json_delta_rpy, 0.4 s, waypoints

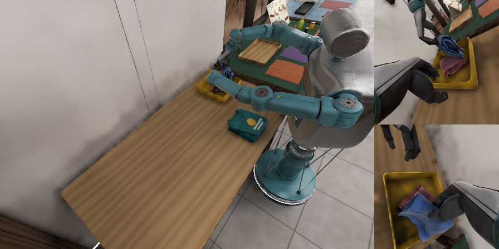R 578 -321 963, -25 -5 -97, 95 19 -25, 6, tips 13 31 125, 22 51 126, 4 53 127. L 623 -116 935, 4 -16 -99, -22 96 -17, 47, tips 15 -16 124, 21 -78 125, 4 -78 125. Base. Camera 493 878 1719, 21 -63 -75, -97 -25 -7

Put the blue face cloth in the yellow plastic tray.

{"right": {"position": {"x": 66.6, "y": 15.2, "z": -58.2}, "rotation": {"roll": 0.8, "pitch": -5.7, "yaw": 0.0}, "grip": 0.00, "thumb": {"thumb_x": 3.2, "thumb_y": 19.6, "thumb_z": -6.1}, "index": {"index_x": -2.0, "index_y": -11.8, "index_z": -4.9}, "middle": {"middle_x": 1.0, "middle_y": -6.8, "middle_z": -4.0}}, "left": {"position": {"x": 0.1, "y": 0.0, "z": 0.0}, "thumb": {"thumb_x": 0.0, "thumb_y": 0.2, "thumb_z": -0.1}, "index": {"index_x": 0.0, "index_y": 0.1, "index_z": 0.1}, "middle": {"middle_x": 0.0, "middle_y": 0.4, "middle_z": 0.5}}, "base": {"forward": 0.1, "left": 0.2, "turn_left": 0.0}}
